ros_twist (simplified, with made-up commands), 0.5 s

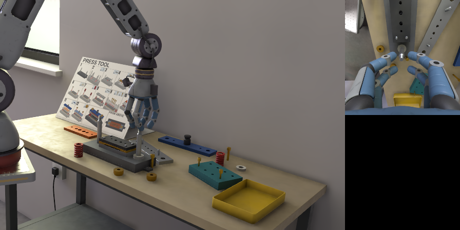R 733 -3 945, 0 0 -100, 91 41 0, 23, tips 19 -20 146, 18 19 146, -18 19 146, -18 -19 147. Camera 214 -1160 1308, 46 85 -25, 89 -46 8

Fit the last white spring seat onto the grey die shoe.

twist: {linear: {x: 0.176, y: -0.067, z: 0.013}, angular: {x: 0.00, y: 0.00, z: 0.00}}
gripper: {position: 0.037}
thumb: {thumb_x: 0.000, thumb_y: -0.009, thumb_z: 0.000}
index: {index_x: 0.000, index_y: 0.009, index_z: 0.000}
middle: {middle_x: 0.000, middle_y: 0.011, middle_z: 0.000}
ring: {ring_x: 0.000, ring_y: -0.009, ring_z: 0.000}
